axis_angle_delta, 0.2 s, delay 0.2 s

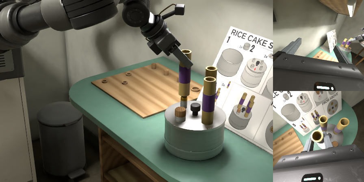R 556 -390 252, 66 -9 -75, -13 -99 0, 31. L 538 192 361, 75 -66 -7, -66 -75 -3, 110. Camera 55 -1461 734, 28 85 -44, 95 -32 -1

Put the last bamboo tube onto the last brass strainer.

right position: -0.1 0.1 -1.6; gripper: 0.0
left position: 0.0 0.0 0.0
